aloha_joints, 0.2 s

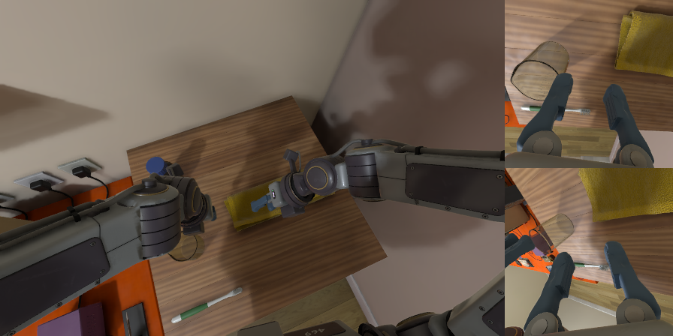R joints 151 16 19 129 -12 -21 14, 314 -62 296, 0 56 -83, 0 -83 -56, 32. L joints 148 8 45 120 34 -35 16, 317 84 294, 0 0 -100, 0 -100 0, 32. Torso joints 528. Base. Camera 216 -12 786, 37 -8 -93, -20 -98 0
[2.580, 0.146, 0.785, 2.098, 0.601, -0.614, 0.280, 0.45, 2.640, 0.287, 0.329, 2.248, -0.206, -0.371, 0.236, 0.44, 0.528, 0.000, 0.000, 0.000]

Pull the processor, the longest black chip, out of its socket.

[2.581, 0.147, 0.784, 2.100, 0.601, -0.614, 0.280, 0.45, 2.639, 0.286, 0.331, 2.249, -0.206, -0.369, 0.238, 0.44, 0.528, -0.003, 0.016, 0.001]
